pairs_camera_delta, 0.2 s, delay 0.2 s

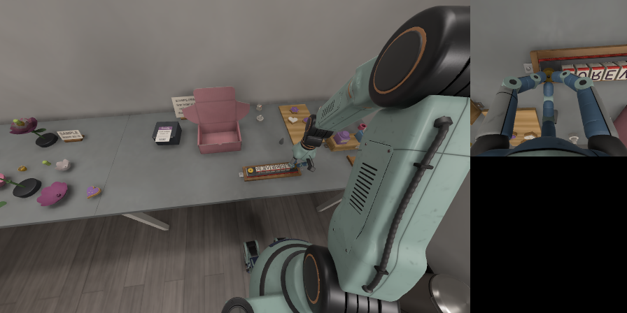R 286 34 739, 1 54 84, -89 -38 25, 10, tips 0 -13 146, 12 7 147, -11 6 147. Base. Head -6 57. Camera 700, 0 -54 -84

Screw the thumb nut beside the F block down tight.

position x=+0 y=+4 z=+7 rotation rx=+0.2 ry=+13.4 rz=+20.9 grip=+1 thumb thumb_x=+0 thumb_y=-1 thumb_z=+0 index index_x=+0 index_y=+0 index_z=+0 middle middle_x=+0 middle_y=+0 middle_z=+0 | base forward=+0 left=+0 turn_left=+0.0
